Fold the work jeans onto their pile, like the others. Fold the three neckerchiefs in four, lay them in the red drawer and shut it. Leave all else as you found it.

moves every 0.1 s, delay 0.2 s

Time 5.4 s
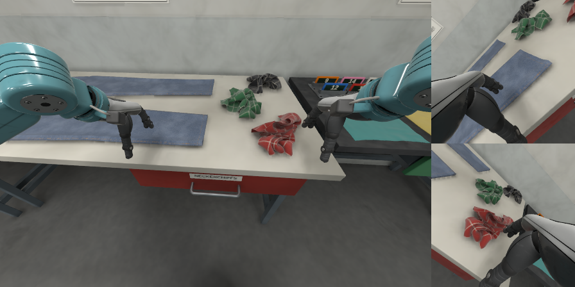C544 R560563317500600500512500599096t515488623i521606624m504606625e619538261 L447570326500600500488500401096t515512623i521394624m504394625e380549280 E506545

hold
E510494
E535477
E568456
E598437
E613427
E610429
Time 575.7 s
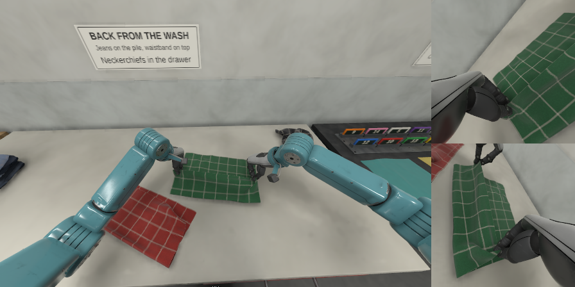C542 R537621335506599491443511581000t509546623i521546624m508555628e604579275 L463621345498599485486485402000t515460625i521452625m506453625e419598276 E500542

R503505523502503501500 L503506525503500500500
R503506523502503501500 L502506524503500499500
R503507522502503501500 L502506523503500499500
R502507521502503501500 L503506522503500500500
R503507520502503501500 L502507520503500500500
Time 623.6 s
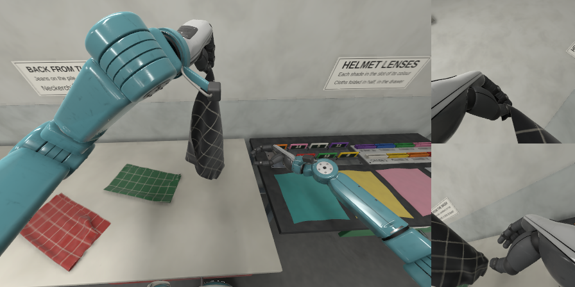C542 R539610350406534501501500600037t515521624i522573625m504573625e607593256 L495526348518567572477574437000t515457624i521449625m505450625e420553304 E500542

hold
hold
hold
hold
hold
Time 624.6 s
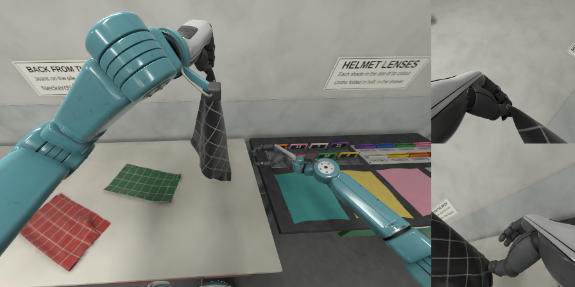C542 R540609350406534501501500600044t515517624i522576625m504576625e607593256 L495526348518567572477574437000t515457624i521449625m505450625e420553304 E500542

hold
hold
hold
hold
hold
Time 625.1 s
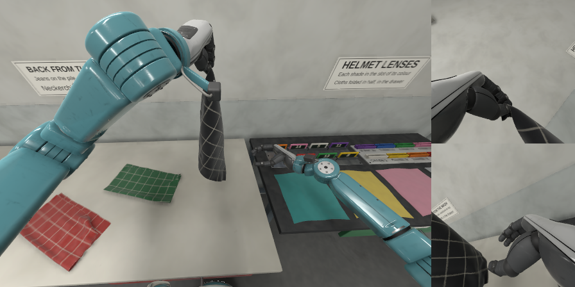C542 R540610350406534501501500600044t515517624i522576625m504576625e607593256 L495526348518567572477574437000t515457624i521449625m505450625e420553304 E500542

hold
hold
hold
hold
hold
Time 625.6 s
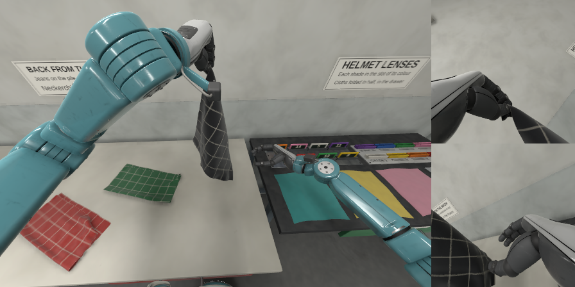C542 R540610350406534501501500600044t515517624i522576625m504576625e607593256 L495526348518567572477574437000t515457624i521449625m505450625e420553304 E500542

hold
hold
hold
hold
hold
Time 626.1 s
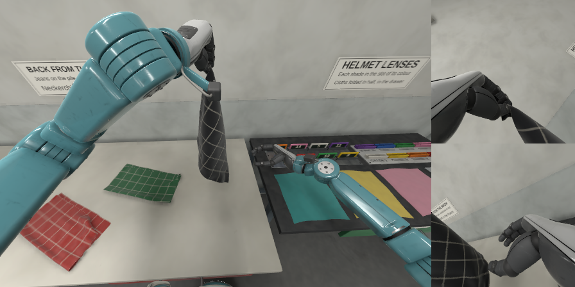C542 R540610350406534501501500600044t515517624i522576625m504576625e607593256 L495526348518567572477574437000t515457624i521449625m505450625e420553304 E500542

hold
hold
hold
hold
hold
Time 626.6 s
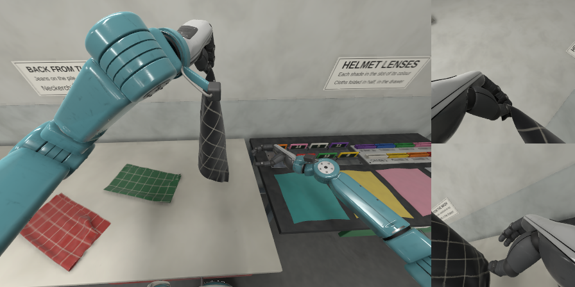C542 R540610350406534501501500600044t515517624i522576625m504576625e607593256 L495526348518567572477574437000t515457624i521449625m505450625e420553304 E500542

hold
hold
hold
hold
hold
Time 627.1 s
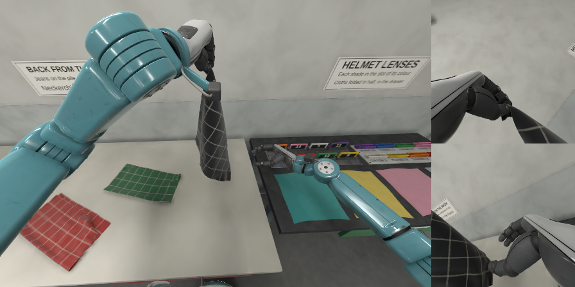C542 R540610350406534501501500600044t515517624i522576625m504576625e607593256 L495526348518567572477574437000t515457624i521449625m505450625e420553304 E500542

hold
hold
hold
hold
hold
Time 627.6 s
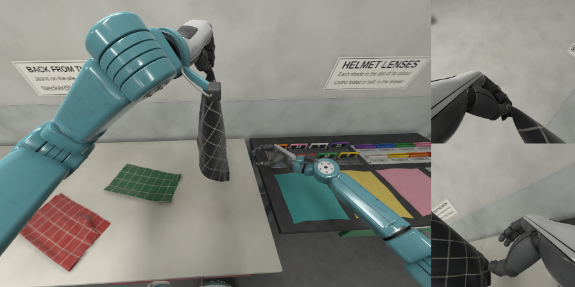C542 R540610350406534501501500600044t515517624i522576625m504576625e607593256 L495526348518567572477574437000t515457624i521449625m505450625e420553304 E500542

L500500500500503501500
L499500499500507500500
L498500499500511500500
R500500500 L498500499499513500500
L498499499499514499500
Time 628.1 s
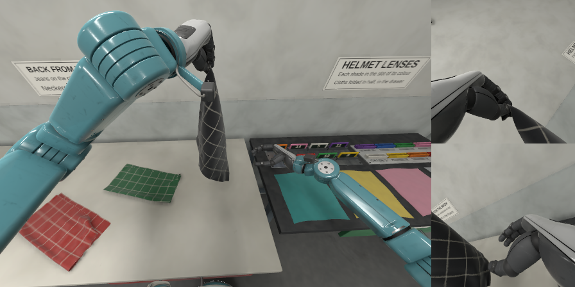C542 R540610350406534501501500600044t515517624i522576625m504576625e607593256 L495526348522567571472574439000t515457624i521449625m505450625e418554304 E500542

L498500499499515499500
L498500499500515499500
L498500499500515500500e482502492
L498500499500514500500
L498500499499514499500
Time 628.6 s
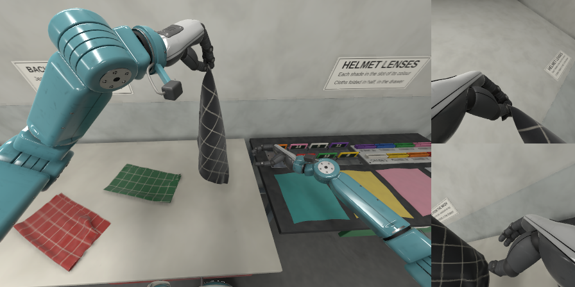C542 R540609350406534501501500600044t515517624i522576625m504576625e607593256 L495525347542568561456573448000t514457624i521449625m505449625e408557299 E500542

L499500499499515499500i498519491
L498500499499515499500
L498500499499514499500
L499500500499514499500
L500500500500515499500m500510495
